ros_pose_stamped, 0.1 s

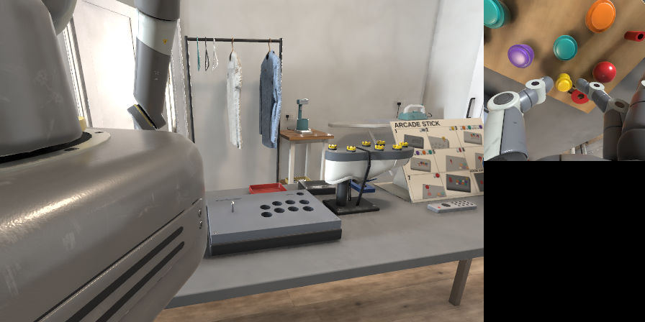R 537 317 41, 0 0 -100, 22 98 0, 34, tips 0 -30 176, 30 121 160, 0 28 178, -30 121 160. Base. Camera 10 -178 377, 89 37 -27, 38 -93 -2
pose: {position: {x: 0.5370, y: 0.3167, z: 0.0408}, orientation: {x: -0.110, y: -0.994, z: -0.001, w: 0.001}}
gripper: {position: 0.0342}
thumb: {thumb_x: 0.0000, thumb_y: -0.0299, thumb_z: 0.1756}
index: {index_x: 0.0303, index_y: 0.1209, index_z: 0.1604}
middle: {middle_x: 0.0000, middle_y: 0.0276, middle_z: 0.1781}
ring: {ring_x: -0.0303, ring_y: 0.1209, ring_z: 0.1604}
base: {forward: 0.0000, left: 0.0000, turn_left: 0.000}

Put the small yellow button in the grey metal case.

pose: {position: {x: 0.5370, y: 0.3167, z: 0.0411}, orientation: {x: -0.110, y: -0.994, z: -0.001, w: 0.001}}
gripper: {position: 0.0291}
thumb: {thumb_x: 0.0000, thumb_y: -0.0259, thumb_z: 0.1756}
index: {index_x: 0.0303, index_y: 0.1254, index_z: 0.1560}
middle: {middle_x: 0.0000, middle_y: 0.0236, middle_z: 0.1781}
ring: {ring_x: -0.0303, ring_y: 0.1254, ring_z: 0.1560}
